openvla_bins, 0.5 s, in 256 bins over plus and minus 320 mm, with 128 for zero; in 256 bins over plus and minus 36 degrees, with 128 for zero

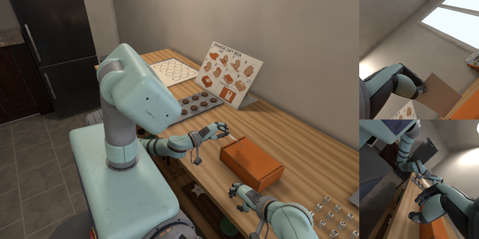R 173 250 684, -16 53 83, -40 -81 44, 25, tips 13 21 104, 17 58 105, 4 58 105. L 180 52 863, 82 14 55, -41 82 40, 0, tips 14 -35 103, 17 -43 106, 4 -42 104. Base. Camera 757, 0 -79 -61

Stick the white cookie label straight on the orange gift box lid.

161 111 150 101 154 140 78 128 128 128 128 128 128 128 128 128 145 133 121 128 115 119 0 128 128 128 128 127 128 128 128 128 128 128 128
